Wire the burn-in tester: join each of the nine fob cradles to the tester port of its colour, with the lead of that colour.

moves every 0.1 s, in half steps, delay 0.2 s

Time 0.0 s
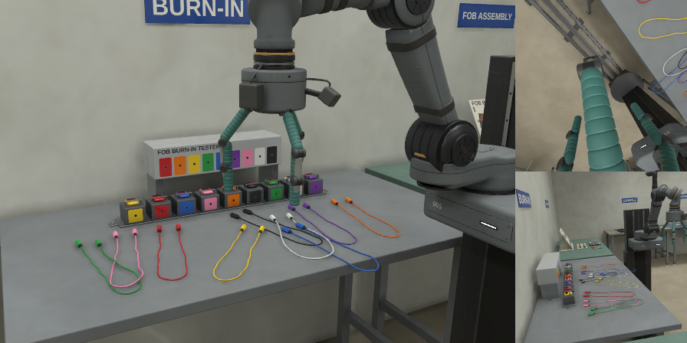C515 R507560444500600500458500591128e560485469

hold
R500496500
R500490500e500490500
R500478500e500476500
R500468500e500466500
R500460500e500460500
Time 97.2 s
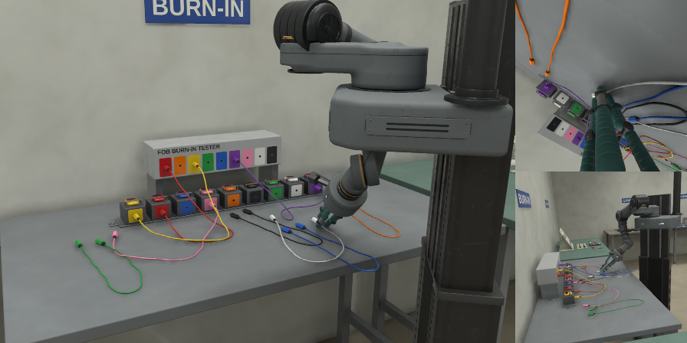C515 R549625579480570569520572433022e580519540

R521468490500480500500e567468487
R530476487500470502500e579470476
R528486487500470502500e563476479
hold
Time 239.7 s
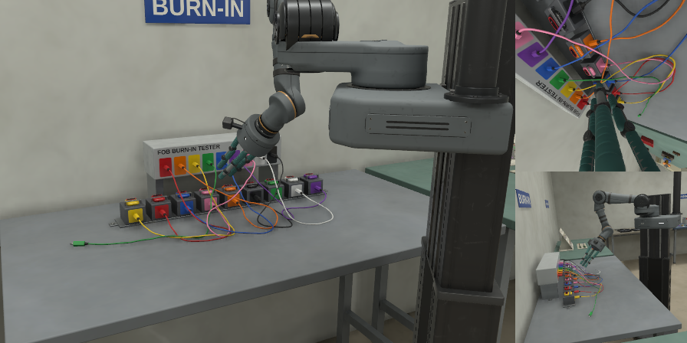C515 R478592590445570546554572456028e519482565

R404520449500468500500
R406520451500468500500
R406520449500468502500
R406520449500470500500
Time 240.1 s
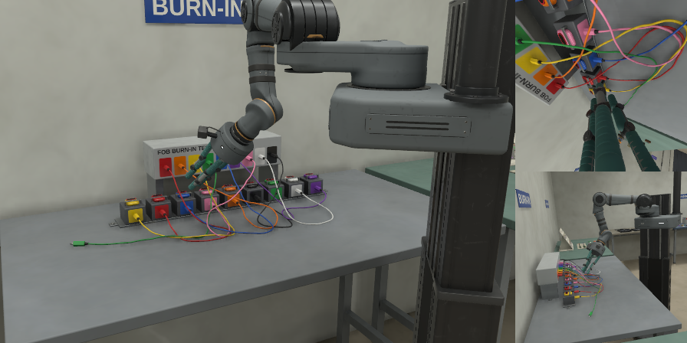C515 R457597579436570531563571470028e504486561

R406518449500472500500
R404518449500472500500
R406520449498474500500
R406520451500474500500
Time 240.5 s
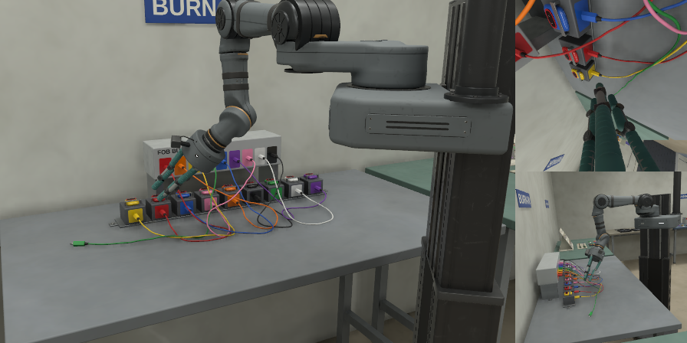C515 R436601569430570517568572484028e490490555

R407522453500476500500
R409528453500480502500
R420544459500484502500
R436560468500486500500
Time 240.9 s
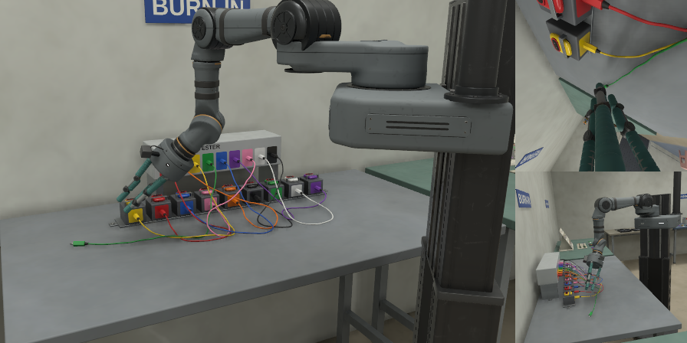C515 R415606558429570503570571497028e477495548

R461558484500492500500
R483546495
R496526501
R500508502500500500500
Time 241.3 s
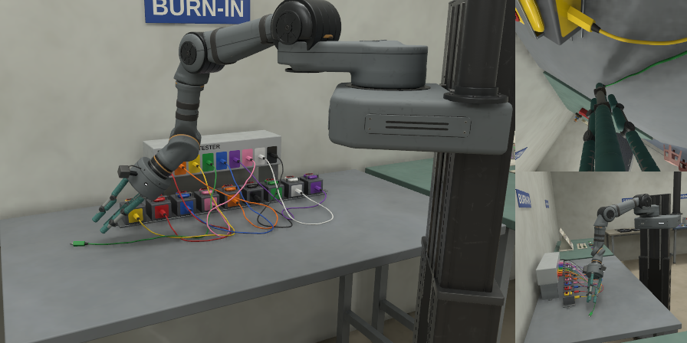C515 R403617553429570496570572503028e471509542

hold
hold
R489504494500502500496
R477508486500504500492
